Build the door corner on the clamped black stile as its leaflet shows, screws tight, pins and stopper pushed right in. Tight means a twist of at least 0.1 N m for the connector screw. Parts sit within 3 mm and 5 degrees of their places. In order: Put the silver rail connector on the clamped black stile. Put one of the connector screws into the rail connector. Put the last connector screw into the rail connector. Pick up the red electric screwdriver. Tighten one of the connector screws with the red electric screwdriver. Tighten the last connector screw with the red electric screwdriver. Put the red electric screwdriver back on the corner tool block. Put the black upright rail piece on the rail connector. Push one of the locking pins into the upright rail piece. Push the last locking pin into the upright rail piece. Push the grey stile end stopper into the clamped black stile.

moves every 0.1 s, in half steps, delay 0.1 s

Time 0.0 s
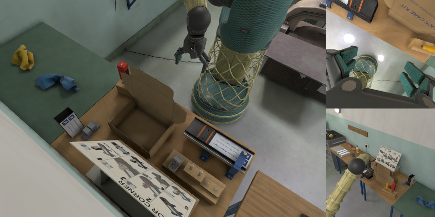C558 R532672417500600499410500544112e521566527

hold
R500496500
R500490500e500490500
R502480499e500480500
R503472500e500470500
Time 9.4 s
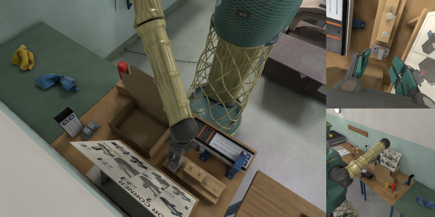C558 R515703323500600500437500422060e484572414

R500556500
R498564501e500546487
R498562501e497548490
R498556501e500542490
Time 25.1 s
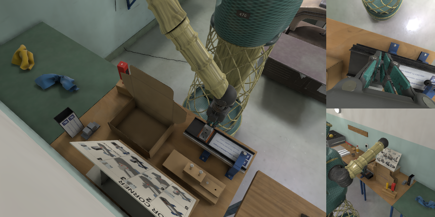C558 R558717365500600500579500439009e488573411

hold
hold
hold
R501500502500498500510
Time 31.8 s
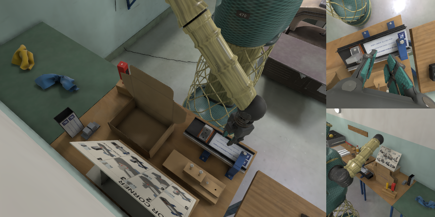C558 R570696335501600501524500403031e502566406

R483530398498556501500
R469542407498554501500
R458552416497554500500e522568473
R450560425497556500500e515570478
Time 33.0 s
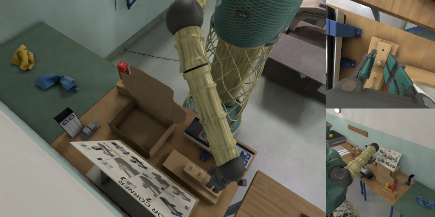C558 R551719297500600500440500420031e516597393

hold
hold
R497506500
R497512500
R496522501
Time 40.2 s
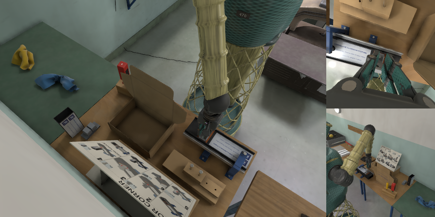C558 R545700349500600499419501559024e523542408

R516418546501496502530
R504428556503496500500
R482444563502496499500
R461458570502494499500
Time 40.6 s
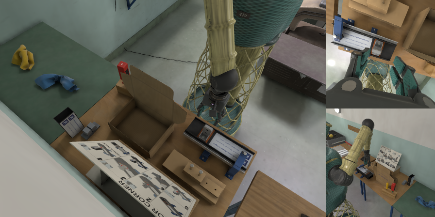C558 R547683360500600499418500557064e524526420

R443468576502494499500
R434474581502496499500e444464565
R430476582502496499500e441468567
R428478580503494500500e445470569
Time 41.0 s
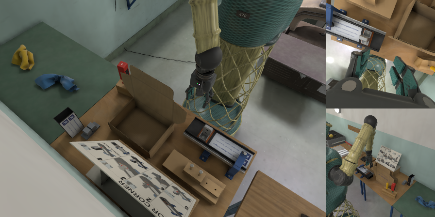C558 R535676376500600499416501554064e515516434

R427482579501496502500e447474568
R423486574501498502500e448480567
R420490569
R417494569
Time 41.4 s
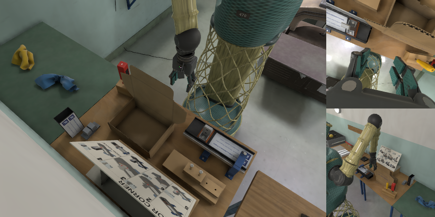C558 R518672393500600499414500551064e503510449

R413496564
R412498566e440498569
R410498564500502500500e441502573
R412500566e448504572
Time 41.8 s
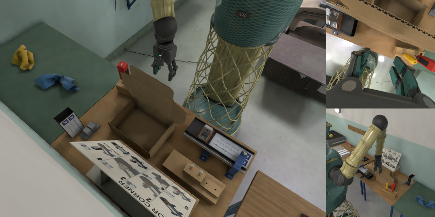C558 R499671408500600499414501552064e491509465

R412504563501500502500e450508568
R410508557501498502500e450514566
R409516552501496502500e449522558
R406522549501494502500e447528555
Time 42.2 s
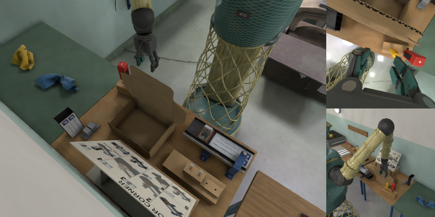C558 R479673421501600499414501551064e478511481

R404526546501492502500e447534552
R407528544501492502500e450536550
R417528541501492502500e457534545
R429522533502494503500e466530537
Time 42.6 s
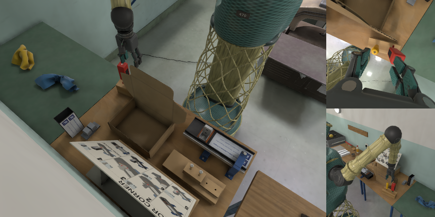C558 R459679431501600500411501546064e466518495

R448514524502494503500e477520526
R467508513
R484504505
hold
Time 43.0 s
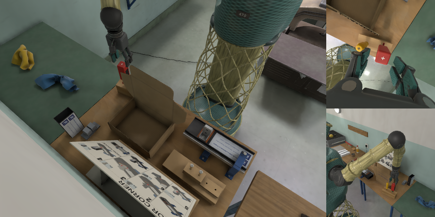C558 R449682436501600500410500543064e459524502

hold
hold
R500510500
R498522501
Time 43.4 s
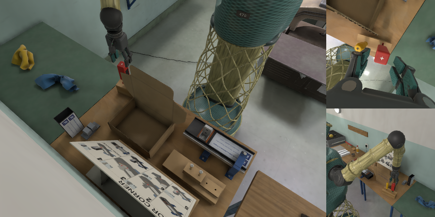C558 R449682436500600501410500543064e459524502

R498538501498498501500
R498550501
R498554501e483530465
R498548501e483530470
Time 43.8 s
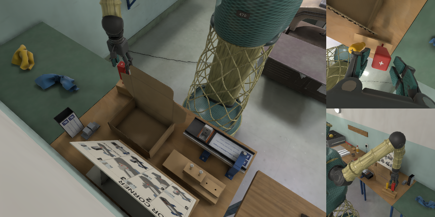C558 R448693436500600500409500542064e456529493

R501534502e492520473
R501520502e497510480
R502508499e500504490
Re500502497
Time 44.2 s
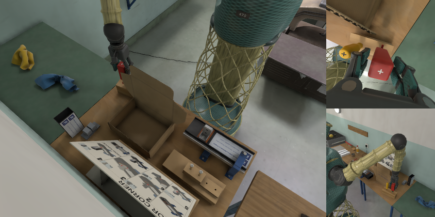C558 R448698437500600500409500542064e455532490

hold
R500500500500500500460
R500500500500500500460
R502498499500500500460
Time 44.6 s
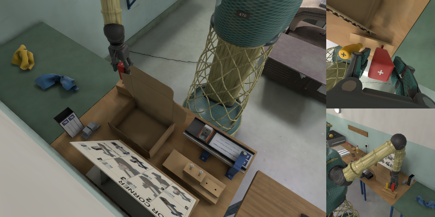C558 R448698437500600500409500542056e455533489

R503498500500500500460
R503500500500500500490
R502498499500500500490
R502498499500500500490
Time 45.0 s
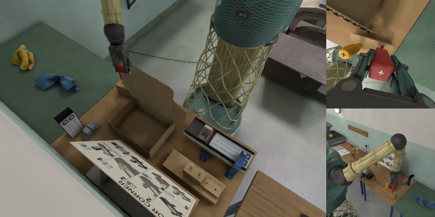C558 R448698437500600500409500542042e455532489

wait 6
R502496499
hold
hold
R502490499
R502480499
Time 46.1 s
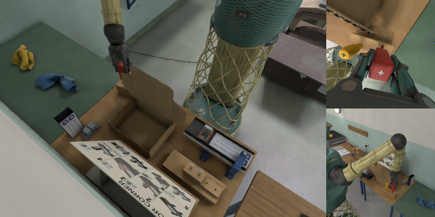C558 R448698436500600500409500542042e455532489

R503466500
R503452500
R503436500
R503426500
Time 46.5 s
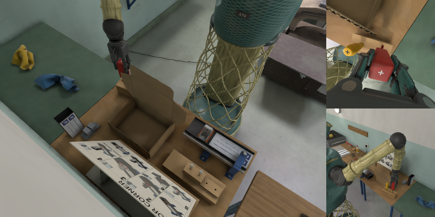C558 R448692436500600500409500542042e457529494

R507418502e519466569
R514414504
R523410510
R537410517
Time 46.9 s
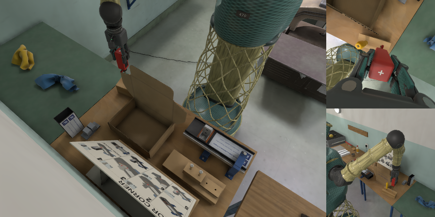C558 R449675437499600500409500542042e462520508

R550414521e547454565
R562420523e548458564
R568426515
R571434499
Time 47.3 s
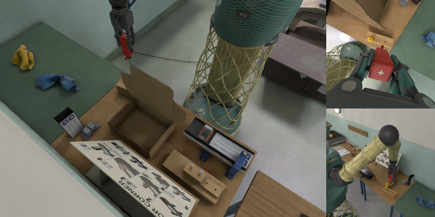C558 R459656441499600500409499542042e473510522

R574442477
R576448457500500500500e537472486
R577458446e532476467
R577468439e530478451
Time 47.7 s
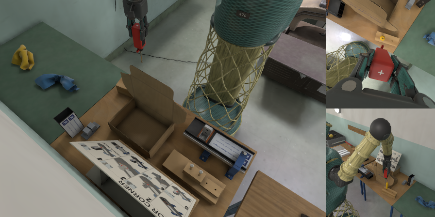C558 R475643437499600500409499542042e484501523

R576480432e527482435
R576492429e526486423
R577502426e527490415
R575508424e529496408
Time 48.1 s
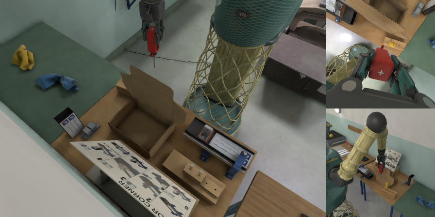C558 R491639423499600500409499542042e491496509

R574510423e529500408
R574510423e532502408
R573512421e534506409
R570514418e533510410
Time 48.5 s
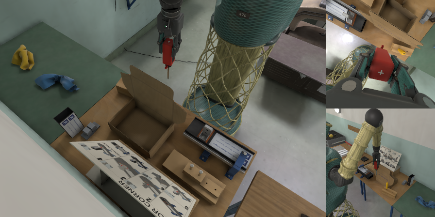C558 R510641405499600500409499542042e501496484

R566518416e532516408
R562520414e533520410
R559522414498500501500e533524410
R558522413e534528411
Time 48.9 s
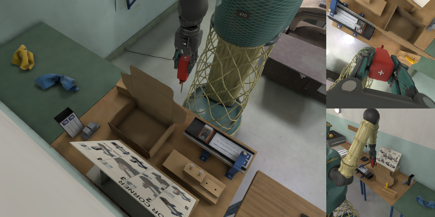C558 R522644389499600500409499542042e506498469

R560522411
R560522411
R560522411
R557524414
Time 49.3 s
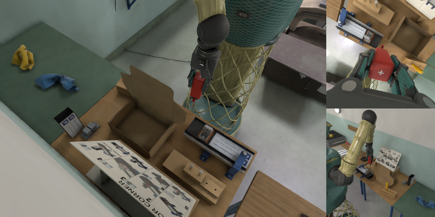C558 R535649370498600500409499542042e515504450

R553522422e527540435
R544518434
R531510452
R520506471
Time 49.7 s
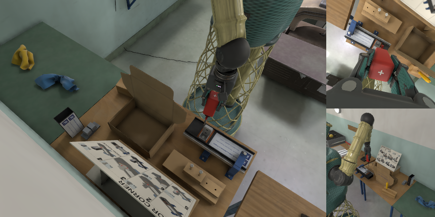C558 R546654353498600500409499542042e522512436

R510504487
R505500496
hold
R500498500
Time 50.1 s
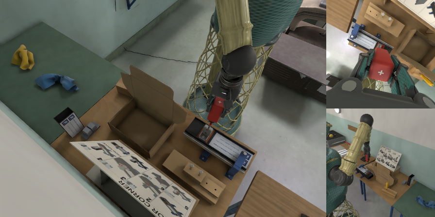C558 R548655349499600499409499542042e524514432

hold
hold
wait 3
R500512503
R499528506
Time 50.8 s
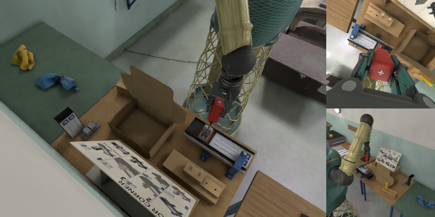C558 R548655349499600499409499542042e524514432

R499548508
R497560510501500502500
R499562508
R501554507e505528471
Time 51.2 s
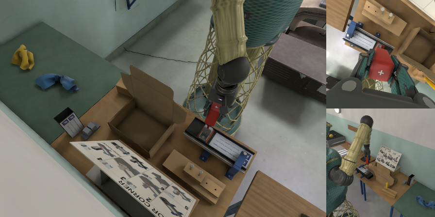C558 R548667351498600500409498542042e525518427

R501542504
R500532503
R501522502
R501516502
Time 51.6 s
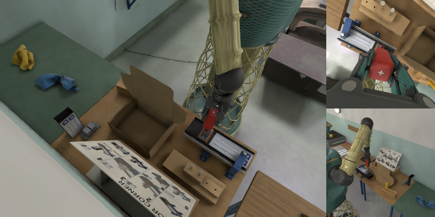C558 R548677351498600500409498542042e526523422

R500510500
R500510500
R500512500
hold
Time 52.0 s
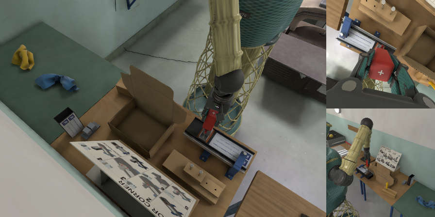C558 R548678351498600500409498542042e526525421

hold
R500512500
R498512501
hold
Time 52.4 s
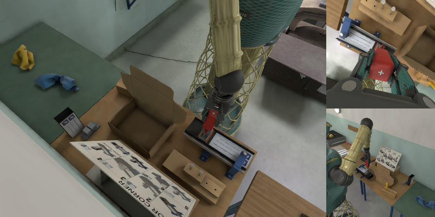C558 R548678351498600500409498542042e527525421

hold
R500512500
R500514500
hold
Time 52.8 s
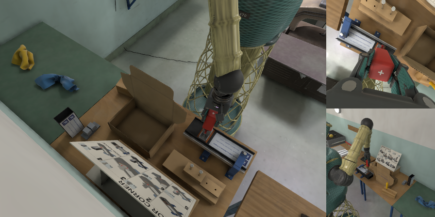C558 R548678351498600500409498542042e526525421

hold
hold
R500514500
R500514500
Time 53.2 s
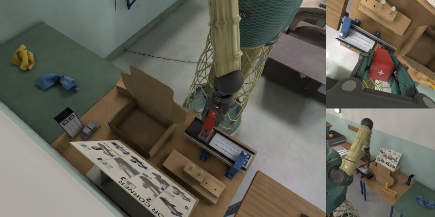C558 R548678351498600500409498542042e526525421

hold
hold
R499514498
hold
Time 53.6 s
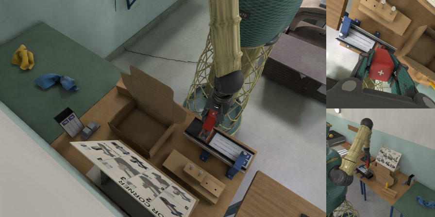C558 R548678351498600500409498542042e527525420

hold
hold
hold
hold
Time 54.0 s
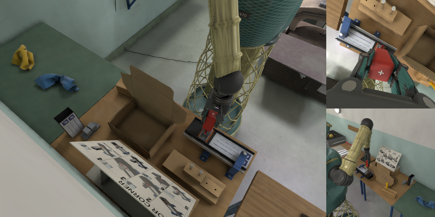C558 R548679351498600501409498542042e526525420

hold
hold
hold
hold
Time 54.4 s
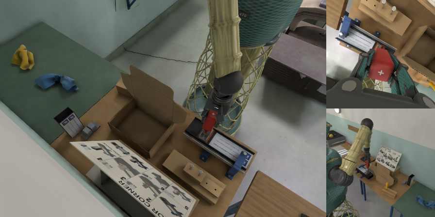C558 R548679351498600500409498541042e526526420

hold
hold
hold
R501512502
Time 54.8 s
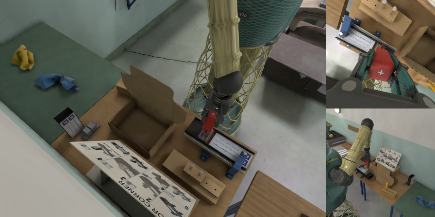C558 R548679351499600501408498540042e525526420

hold
R500504500
R500492500
R500466500
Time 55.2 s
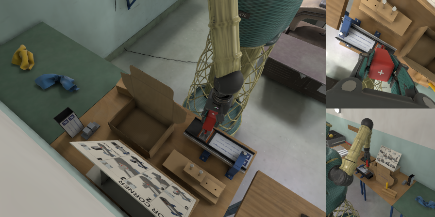C558 R548679351498600500409498540042e526525420

R500434500
R502400503e487448551
R507388512
R515430522
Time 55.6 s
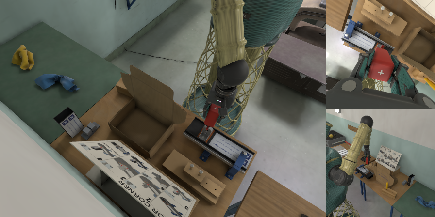C558 R548665352498600500409498542042e525519427

R522460528
R530490535
R532516541
R525540534
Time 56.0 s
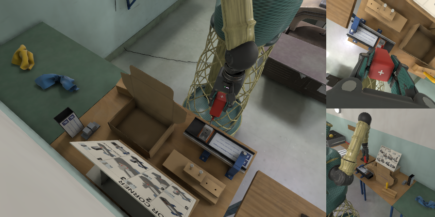C558 R553659358498600500409498542042e528511434

R511558517e512524467
R502562503e504532463
R499554498
R501540502
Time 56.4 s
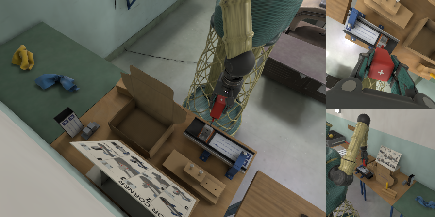C558 R556671361498600500409498542042e531515429

R502526503
R501520502
R500516500
R500512500
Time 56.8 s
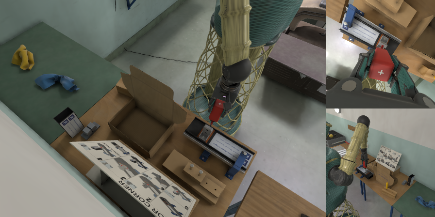C558 R556678362498600500409498542042e533519424

R500508500
R500510500
hold
R500512500
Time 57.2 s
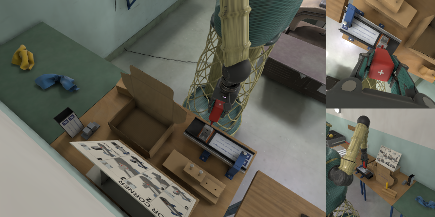C558 R556678362498600500409498542042e533520423

hold
hold
R500512500
R500512500
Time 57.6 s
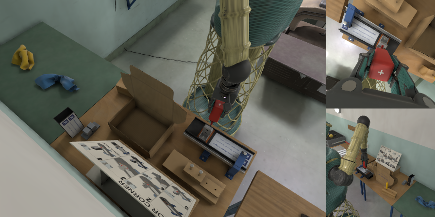C558 R556678362498600500409498542042e533520423

hold
R498512501
hold
R500512500
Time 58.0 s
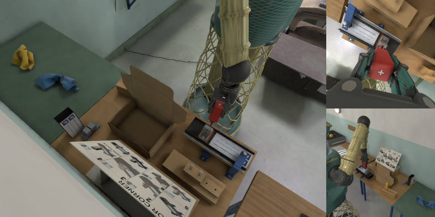C558 R556678362499600500409499542042e533520423

hold
R500514500
hold
hold
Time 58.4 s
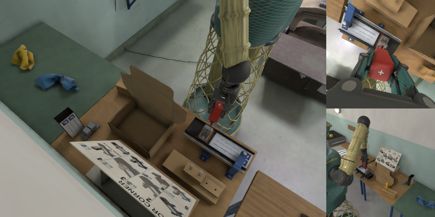C558 R556678362498600500409498542042e533520423

hold
hold
hold
R500512500
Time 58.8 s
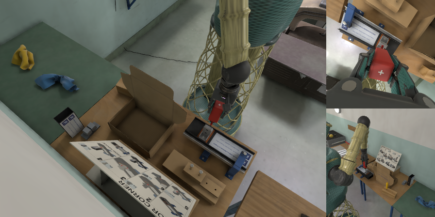C558 R556679362498600500409498542042e533520423

hold
hold
hold
hold
